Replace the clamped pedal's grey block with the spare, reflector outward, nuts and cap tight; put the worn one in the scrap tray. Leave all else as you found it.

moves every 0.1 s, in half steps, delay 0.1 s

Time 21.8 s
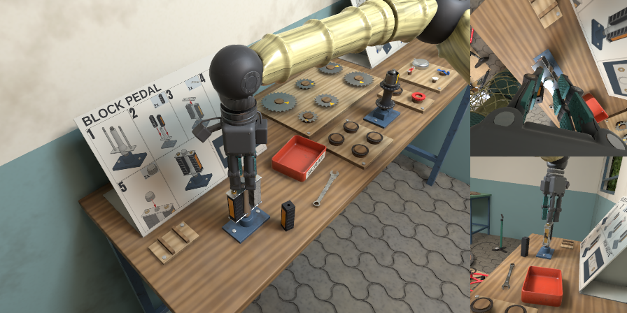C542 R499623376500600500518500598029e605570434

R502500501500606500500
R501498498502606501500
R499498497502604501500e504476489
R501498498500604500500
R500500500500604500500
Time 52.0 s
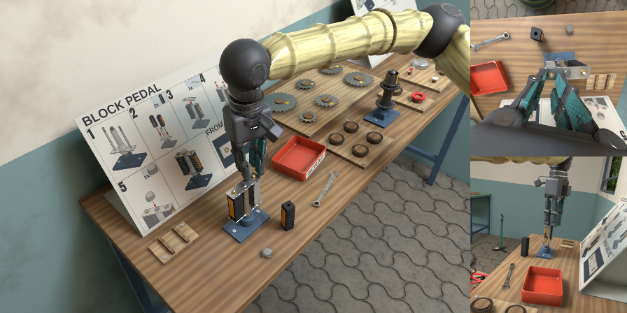C542 R503624385500600500405500467020e609582440

R516498500500604500500e518484501
R515498497500604500500e516482500
R516498493500602500500e513482498
R513500489500600500500e511480497
R511500488500600500500e507480495
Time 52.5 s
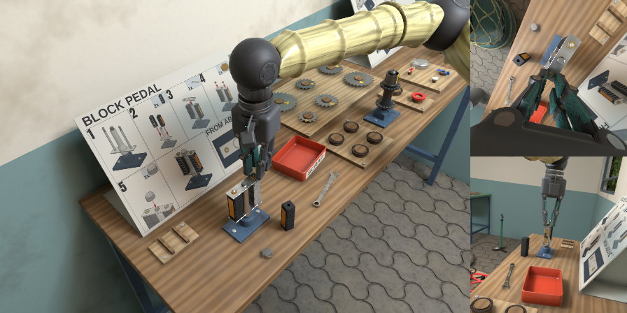C542 R507624384500600500419500559017e613578440

R510500487501600498500e506480494
R506498485500602500500
R503498483500602500500
R501498482500600500500
R498500483500602500500
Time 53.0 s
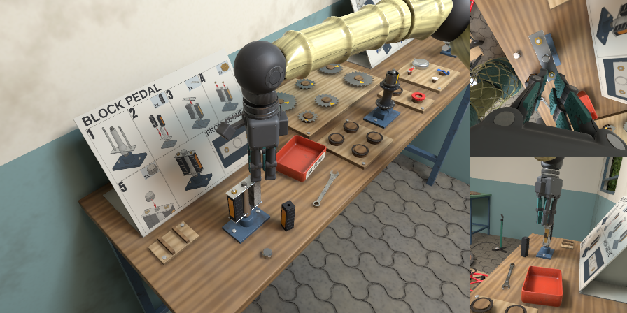C542 R509624381500600500500500600017e615572438

R495502484500602500500e495478488
R493504487502590501500
R493506492502568501500
R497504494500540500500
hold
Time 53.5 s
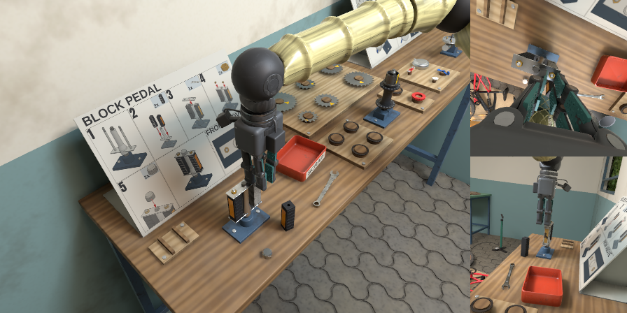C542 R508625377500600500570500572017e614565435

R500500500
hold
R500498500500496500491
R502498501500478500500
R504500505500452500500
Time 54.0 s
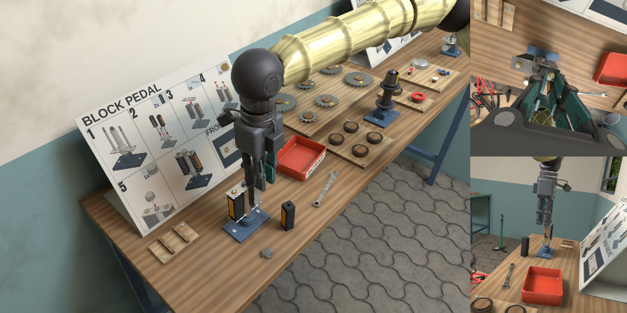C542 R508625378500600500570500572012e613565435

R506500510500426500500
R507500513500406500500e505530516
R504500514500398500500e503532515
R501500514500398500496e500528512
R497500514500400500500e499528511
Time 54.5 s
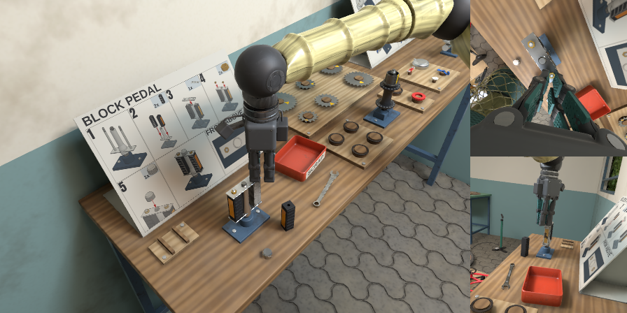C542 R509625381500600500500500600010e615571438

R495498513500400500500e495526509
R493498512500400500500e493520505
R490498510500400500500e491520504
R486498508500400500500e489518503
R485498506500398500500e487518502
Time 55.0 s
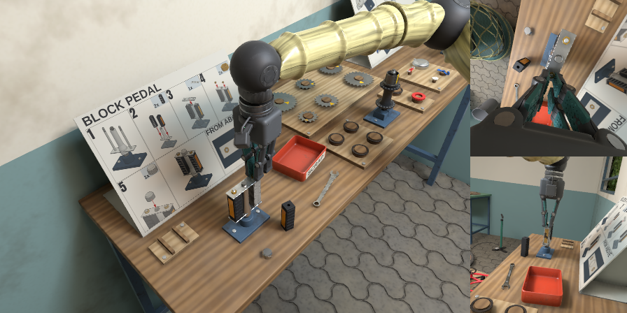C542 R507625385500600500419501559009e614578440

R485498503501396503500e486518501
R484498500499396502500e486518501
R484498496500396500500e482518499
R485498494500396500500
R488498493499410502500
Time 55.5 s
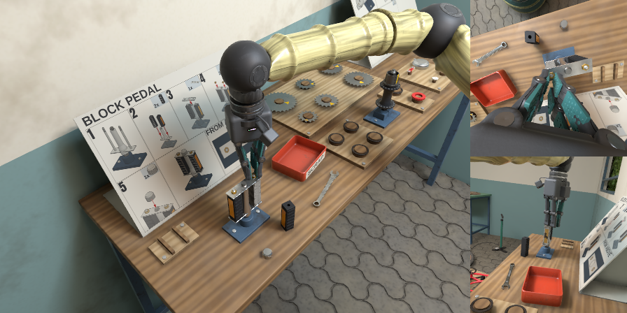C542 R503625385501600501405501468009e609582440

R492498493499430502500
R496498495500458500500
R499498497500484500500
hold
hold
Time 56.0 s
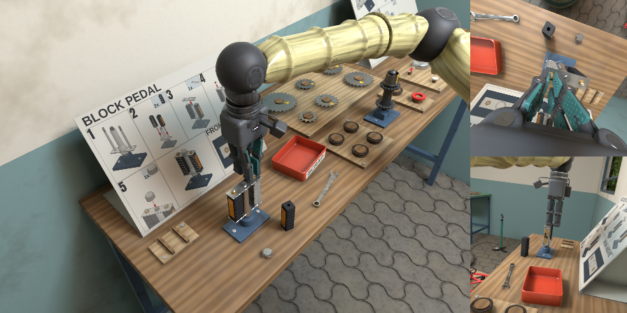C542 R501625384500600500428500430009e607584440

R503494502498524499510
R507492504500552500507
R511490504500578500500e512490502
R515494502500596500500e514492503
R515498502500604500500
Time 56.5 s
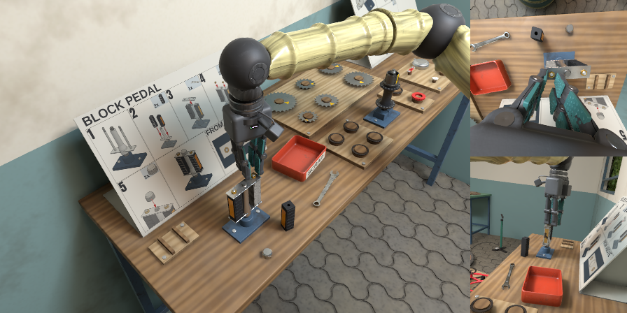C542 R503624385500600500405500467017e609583440

R516500500500604500500
R516500495500604500500
R516498493501602498500
R512498491501600498500
R510498487500600500500e509482496
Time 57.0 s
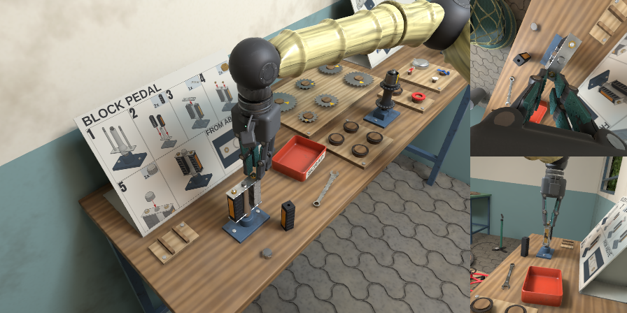C542 R507624384500600500419500559017e613578440

R510500487502600501500e506486497
R508500486500600500500
R503500483500600500500
R501498482500600500500
R498500483502604501500
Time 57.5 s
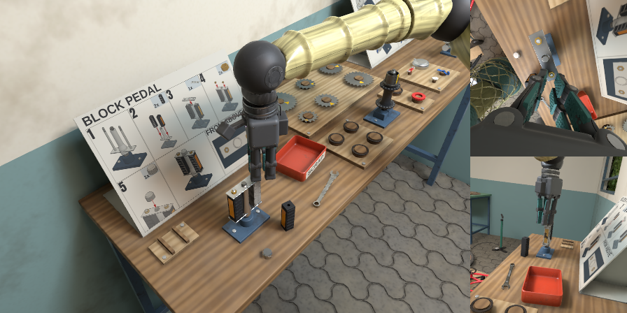C542 R509624381500600500499500600017e615572438

R495500484502602501500e496474486
R493504487500588500500
R493506492500568500500
R497504496500540500500
R499502497
